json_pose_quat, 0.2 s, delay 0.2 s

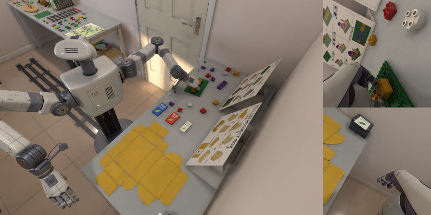R 463 -377 131, 0 0 -100, 100 0 0, 96, tips 15 -12 123, 21 106 124, 4 106 125, -13 107 122, -28 104 102. L 344 584 32, -17 53 -83, -95 -31 0, 13, tips 15 -29 124, 15 -68 125, 6 -45 63, -10 -42 56, -22 -42 51. Base. Camera 882 -186 930, -48 40 -78, 66 75 -2
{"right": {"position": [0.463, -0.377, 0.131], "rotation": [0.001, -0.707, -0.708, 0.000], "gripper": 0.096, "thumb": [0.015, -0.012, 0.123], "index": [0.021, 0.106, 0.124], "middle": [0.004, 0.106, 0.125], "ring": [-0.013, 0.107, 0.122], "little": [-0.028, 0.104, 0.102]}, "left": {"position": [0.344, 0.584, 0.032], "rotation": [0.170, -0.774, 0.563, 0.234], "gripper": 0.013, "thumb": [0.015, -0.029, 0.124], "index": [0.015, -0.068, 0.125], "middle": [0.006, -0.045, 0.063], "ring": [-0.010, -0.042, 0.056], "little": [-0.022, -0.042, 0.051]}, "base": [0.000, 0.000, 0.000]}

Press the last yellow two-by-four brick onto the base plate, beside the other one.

{"right": {"position": [0.463, -0.377, 0.130]}, "left": {"position": [0.343, 0.585, 0.027], "rotation": [0.171, -0.774, 0.563, 0.234], "gripper": 0.000, "thumb": [0.020, -0.067, 0.105], "index": [0.022, -0.029, 0.106], "middle": [0.006, -0.045, 0.064], "ring": [-0.011, -0.042, 0.057], "little": [-0.022, -0.042, 0.050]}}
